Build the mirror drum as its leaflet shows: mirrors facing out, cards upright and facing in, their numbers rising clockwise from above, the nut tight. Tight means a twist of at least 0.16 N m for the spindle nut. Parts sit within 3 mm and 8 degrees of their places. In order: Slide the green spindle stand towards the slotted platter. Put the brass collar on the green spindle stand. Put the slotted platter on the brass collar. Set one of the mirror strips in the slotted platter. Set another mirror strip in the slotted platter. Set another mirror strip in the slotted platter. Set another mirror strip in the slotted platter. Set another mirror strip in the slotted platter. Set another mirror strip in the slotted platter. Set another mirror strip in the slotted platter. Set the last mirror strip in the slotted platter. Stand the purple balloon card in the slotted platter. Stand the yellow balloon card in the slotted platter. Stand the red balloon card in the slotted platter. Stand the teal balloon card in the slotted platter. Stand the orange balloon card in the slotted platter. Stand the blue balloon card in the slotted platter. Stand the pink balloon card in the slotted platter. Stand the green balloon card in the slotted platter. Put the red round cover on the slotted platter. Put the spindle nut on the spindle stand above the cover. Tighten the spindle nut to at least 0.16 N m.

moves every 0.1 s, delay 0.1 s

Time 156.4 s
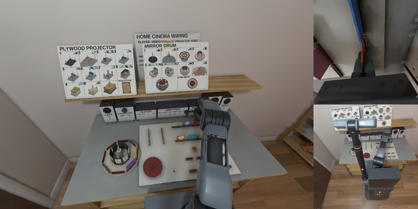C539 R580674407500600500489500599002e559589333 E494539

R499472491499503500500
R492480492499504500500
R482488491499506500500
R467493487499508499500
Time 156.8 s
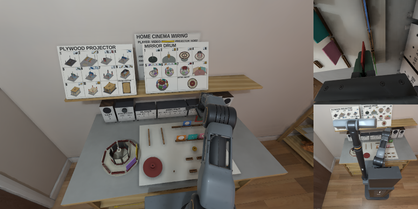C539 R578663403500600500493500600002e557580328 E494539

R455495483500509499500
R446496480500510499500
R442497478499511500500
R441498477499511500500
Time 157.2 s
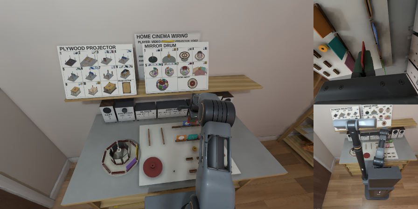C539 R558660395502600499508501600002e545568321 E494539

R441498477499511500500
R441497477499511500500
R441497477499511500500
R441497477500511499500
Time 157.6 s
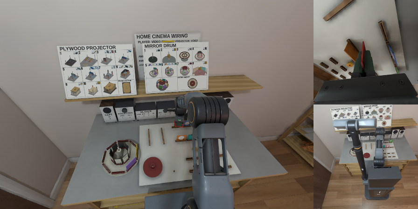C539 R535659387503600498523501597002e537562317 E494539

R441497478500511499500
R441497478499511500500
R441498478499511500500
R441497478500511500500
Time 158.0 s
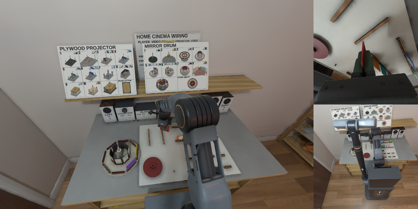C539 R510658377504600497539501592002e526559311 E494539

R441497478500511500500
R441497477499511499500
R442498478499511499500
R446500480500510500500
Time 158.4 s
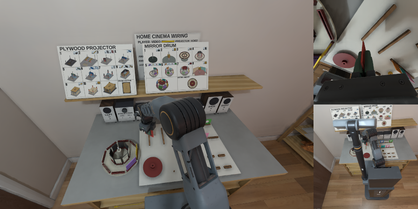C539 R482657366506600496555500584002e513560306 E494539

R453502482500508500500
R467507488500506500500
R481510493500504500500
R492507498
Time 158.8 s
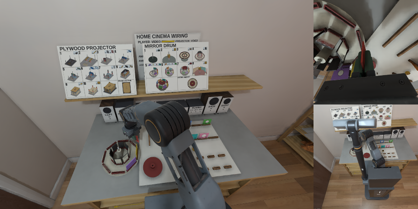C539 R465659359506600496564499577002e506563305 E494539

hold
R500500500
hold
R500501500
R500508500
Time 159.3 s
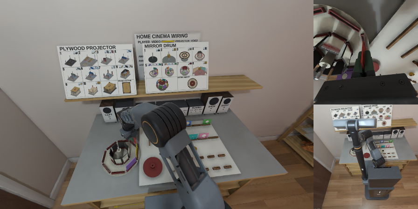C539 R463660359506600495565500576002e505563305 E494539

R499514500
R499513500
R500507500
R500505500
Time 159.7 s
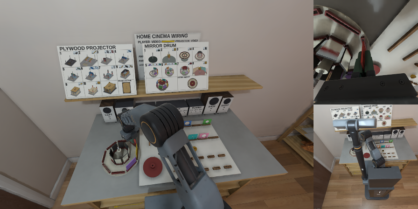C539 R463664359506600495565500576002e504565307 E494539

R500505500
R499503501500500501500
R499502501
R500503501502500502500
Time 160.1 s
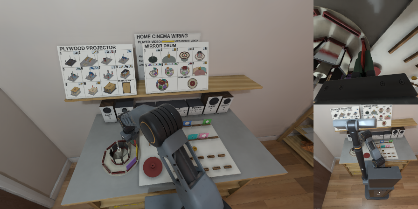C539 R463666359505600496565500576002e503566308 E494539

R501503500503500503500
R502503499503501503500
R501503499502501503500
hold
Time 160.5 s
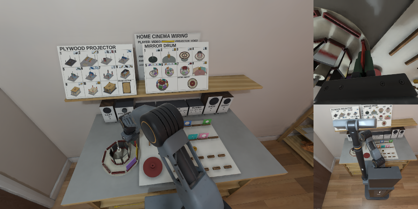C539 R463667358501600499565500576002e504565307 E494539

R500502500
hold
hold
hold
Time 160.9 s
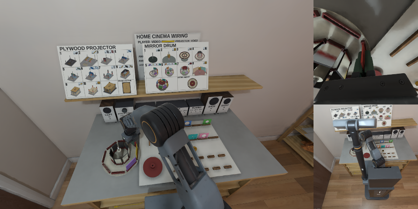C539 R463668358500600499565500576002e504565307 E494539

R501500500501500500514
R501500500501500500513
hold
hold
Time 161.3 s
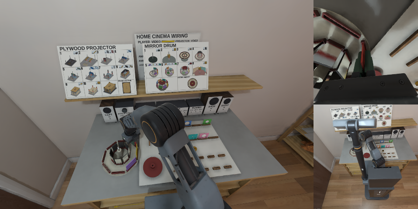C539 R463668358500600500565500576002e504564307 E494539

R500500500
hold
R500495500
R500487500
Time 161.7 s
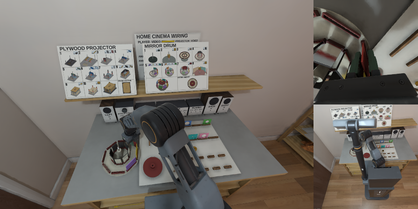C539 R463668358500600500565500576015e505564306 E494539

R500478500
R500472500500501500500
R503473500499506500500
R509477501499514500500
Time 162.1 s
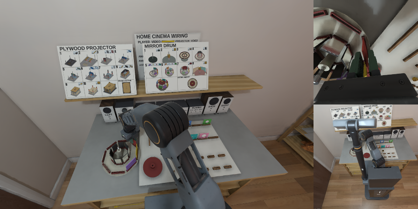C539 R463660358500600500566500576015e507561304 E494539

R518485503500521500521
R529492505500525500500
R539498507500528500500
R544502508500529500500
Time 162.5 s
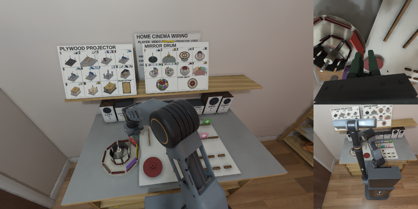C539 R473653360500600500587500550015e514556301 E494539

R545504507500529500500
R545505507500529500500
R546505508500529500500
R546506508500529499500
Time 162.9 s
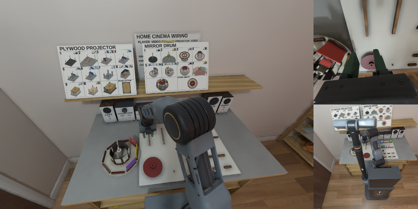C539 R492654363499600500600501508036e522553302 E494539

R546506508500529499500
R546505507500529500500
R546505508500529500500
R546505508500529500500
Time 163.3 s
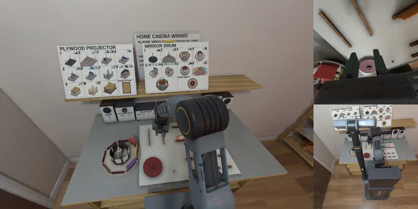C539 R510657366500600500595500470036e528553303 E494539

R546506507500529499500
R547505507500529499500
R546505508500529500500
R545505508500528500500
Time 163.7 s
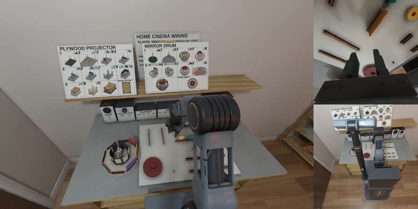C539 R532659370500600500570500429036e537554306 E494539

R546506508500529499500
R546505508500529499500
R543506507501527500500
R537507506501523500500
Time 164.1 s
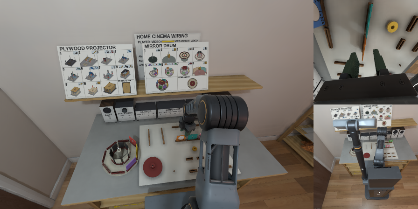C539 R552661373500600499533500406036e545557309 E494539

R528509504500517499500
R518511503500511499500
R508510502500506500500
R502505501
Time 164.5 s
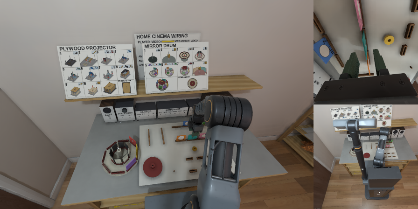C539 R562665375500600500512500401036e549559312 E494539

hold
hold
R500507500500500499482
R501516500
